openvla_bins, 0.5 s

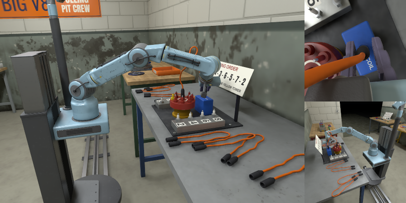R 272 -67 1099, 5 50 86, 100 -3 -3, 24. Base. Camera 1297, -3 -94 -33

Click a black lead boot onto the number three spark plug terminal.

112 117 83 120 137 128 86 128 128 128
